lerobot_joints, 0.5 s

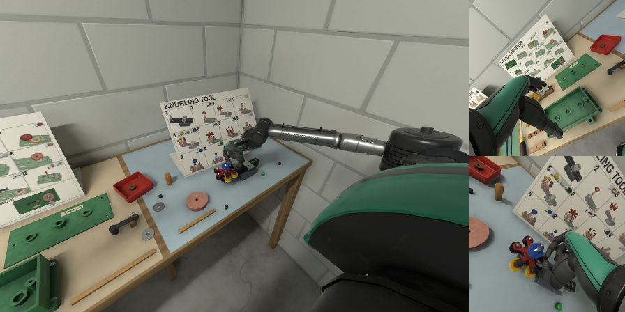R joints 50 79 -59 103 64 -46 27, 509 -383 922, 0 0 -100, 100 6 0, 1, tips 17 34 107, 19 56 108, 7 44 65, -10 42 57, -21 41 52. L joints 39 61 -14 130 58 -97 41, 439 264 1102, 0 0 -100, -100 0 0, 96, tips 15 12 123, 21 -106 124, 4 -106 125, -13 -107 122, -28 -104 102. Torso joints 300. Base. Head -38 34. Camera 101 -54 1369, 61 -51 -61, -61 -79 4
{"right_j1.pos": 50.3, "right_j2.pos": 79.2, "right_j3.pos": -58.7, "right_j4.pos": 103.5, "right_j5.pos": 63.7, "right_j6.pos": -46.3, "right_j7.pos": 27.1, "right_grip.pos": 1, "right_thumb_x.pos": 17.4, "right_thumb_y.pos": 33.8, "right_thumb_z.pos": 106.6, "right_index_x.pos": 19.2, "right_index_y.pos": 56.1, "right_index_z.pos": 108.4, "right_middle_x.pos": 6.6, "right_middle_y.pos": 44.2, "right_middle_z.pos": 65.0, "right_ring_x.pos": -10.4, "right_ring_y.pos": 42.0, "right_ring_z.pos": 57.1, "right_little_x.pos": -21.5, "right_little_y.pos": 41.3, "right_little_z.pos": 51.9, "left_j1.pos": 39.1, "left_j2.pos": 60.9, "left_j3.pos": -13.6, "left_j4.pos": 129.6, "left_j5.pos": 58.0, "left_j6.pos": -97.3, "left_j7.pos": 40.7, "left_grip.pos": 100, "left_thumb_x.pos": 15.1, "left_thumb_y.pos": 12.0, "left_thumb_z.pos": 123.1, "left_index_x.pos": 21.1, "left_index_y.pos": -105.7, "left_index_z.pos": 124.2, "left_middle_x.pos": 4.0, "left_middle_y.pos": -106.2, "left_middle_z.pos": 125.3, "left_ring_x.pos": -12.5, "left_ring_y.pos": -106.9, "left_ring_z.pos": 121.5, "left_little_x.pos": -28.1, "left_little_y.pos": -104.4, "left_little_z.pos": 102.2, "t1.pos": 300.2, "forward.pos": 0.0, "left.pos": 0.0, "turn_left.pos": 0.0, "pan.pos": -37.7, "tilt.pos": 34.3}

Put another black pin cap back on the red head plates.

{"right_j1.pos": 49.7, "right_j2.pos": 78.8, "right_j3.pos": -59.1, "right_j4.pos": 102.9, "right_j5.pos": 63.1, "right_j6.pos": -45.4, "right_j7.pos": 27.2, "right_grip.pos": 0, "right_thumb_x.pos": 20.6, "right_thumb_y.pos": 52.4, "right_thumb_z.pos": 94.9, "right_index_x.pos": 22.8, "right_index_y.pos": 38.3, "right_index_z.pos": 95.4, "right_middle_x.pos": 6.6, "right_middle_y.pos": 44.6, "right_middle_z.pos": 63.2, "right_ring_x.pos": -10.4, "right_ring_y.pos": 42.9, "right_ring_z.pos": 56.8, "right_little_x.pos": -21.0, "right_little_y.pos": 40.6, "right_little_z.pos": 52.5, "left_j1.pos": 39.5, "left_j2.pos": 60.6, "left_j3.pos": -14.0, "left_j4.pos": 129.4, "left_j5.pos": 57.9, "left_j6.pos": -97.5, "left_j7.pos": 40.6, "left_grip.pos": 100, "left_thumb_x.pos": 15.1, "left_thumb_y.pos": 12.0, "left_thumb_z.pos": 123.1, "left_index_x.pos": 21.1, "left_index_y.pos": -105.7, "left_index_z.pos": 124.2, "left_middle_x.pos": 4.0, "left_middle_y.pos": -106.2, "left_middle_z.pos": 125.3, "left_ring_x.pos": -12.5, "left_ring_y.pos": -106.9, "left_ring_z.pos": 121.5, "left_little_x.pos": -28.1, "left_little_y.pos": -104.4, "left_little_z.pos": 102.2, "t1.pos": 300.0, "forward.pos": 0.0, "left.pos": 0.0, "turn_left.pos": 0.0, "pan.pos": -37.5, "tilt.pos": 34.2}
